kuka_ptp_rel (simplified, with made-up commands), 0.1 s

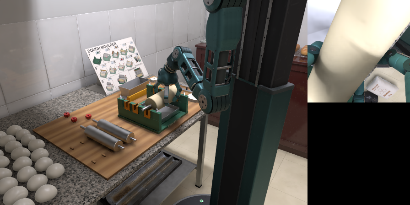R joints 96 -6 125 18 -84 155, 82 -310 125, 0 0 -100, -39 92 0, 69, tips 0 -64 152, 28 16 150, -28 16 150. Torso joints 715. Base. Camera 639 608 644, -42 -79 -44, -88 47 -1

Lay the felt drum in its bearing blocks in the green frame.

PTP_REL {A1 0.04, A2 -0.10, A3 -0.36, A4 0.04, A5 0.43, A6 -0.18}
GRIP(54.1)
